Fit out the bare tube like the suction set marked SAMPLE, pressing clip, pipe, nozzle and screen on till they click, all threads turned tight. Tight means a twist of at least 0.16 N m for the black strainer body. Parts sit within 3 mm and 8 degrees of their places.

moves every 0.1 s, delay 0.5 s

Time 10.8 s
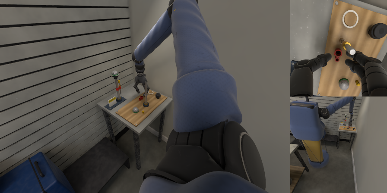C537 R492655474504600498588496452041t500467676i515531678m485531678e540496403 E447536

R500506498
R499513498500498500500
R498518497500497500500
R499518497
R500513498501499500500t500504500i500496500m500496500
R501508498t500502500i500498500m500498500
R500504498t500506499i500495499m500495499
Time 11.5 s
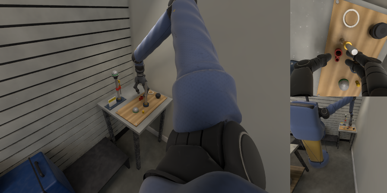C537 R492657474504600498588495453041t500467676i515531678m485531678e539498404 E447536

Rt500501500i500499500m500499500
Rt500506499i500495499m500495499
Rt500502501i500498501m500498501
Rt500503501i500496501m500496501
Rt500503501i500496501m500496501
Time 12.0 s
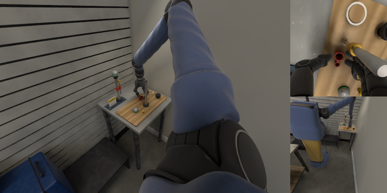C537 R491666473504600498589495455037t500470676i515529678m485529678e537502405 E447536

Rt500505500i500495500m500495500
Rt500505500i500494500m500494500
Rt500500499i500499500m500494500
Rt500502499i500497499m500499499
Rt500507498i500494498m500496498
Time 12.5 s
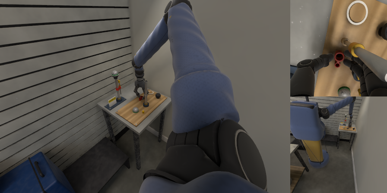C537 R491666473504600498589495455028t500474677i515525678m485525678e537503406 E447536

Rt500513496i500491497m500494497
Rm500493498
Ri500491497
Ri500490497
hold
